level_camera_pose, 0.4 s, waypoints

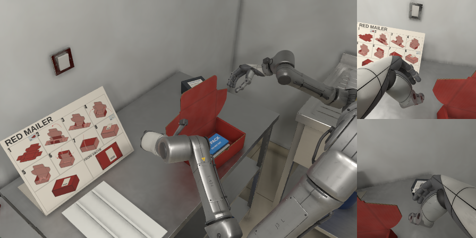R 248 812 1196, -61 73 -31, -45 0 89, 34, tips 15 26 134, 24 76 135, 6 76 135, -12 76 131. L -57 813 850, 23 74 64, 94 1 -34, 31, tips 15 -28 134, 25 -74 136, 6 -76 135, -11 -77 131. Base. Camera 1001, 0 64 77, 100 -1 0
R562703549439573469455500589034t500500500i500500500m500500500r500500500 L486703463523574564594501466031t500500500i500500500m500500500r500500500 B500500500

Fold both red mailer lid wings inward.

R562703549439573469455500589033t500501500 L485703464521573565595500469034t500502500i500498500m500501500
